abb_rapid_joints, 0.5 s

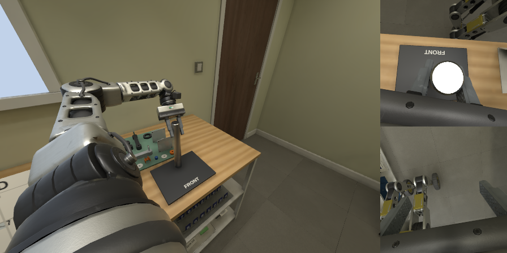R joints 155 81 -130 122 -69 106 -139, 309 -351 1076, 0 0 -100, 0 -100 0, 110. L joints 26 98 -33 81 136 -101 68, 306 472 1003, -10 -64 -76, -99 17 0, 34. Torso joints 396. Base. Head 55 30. Camera 95 72 1294, 50 71 -50, 82 -57 0
T_ROB_R: MoveAbsJ [155.5,81.2,-130.3,122.3,-69.2,106.2,-139.3], vmax, fine, tool0;
T_ROB_R: g_MoveTo 110.0;
T_ROB_L: MoveAbsJ [25.8,98.3,-32.6,80.5,135.7,-100.5,68.1], vmax, fine, tool0;
T_ROB_L: g_MoveTo 34.3;
Set_torso [395.8];
Set_base [0.0,0.0,0.0];
Set_head [55.0,29.9];

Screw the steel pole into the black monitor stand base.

T_ROB_R: MoveAbsJ [155.5,81.4,-130.2,122.2,-69.3,106.4,-139.4], vmax, fine, tool0;
T_ROB_L: MoveAbsJ [-20.3,107.7,1.3,76.0,140.5,-103.4,46.9], vmax, fine, tool0;
T_ROB_L: g_MoveTo 28.3;
Set_base [-0.4,0.4,0.1];
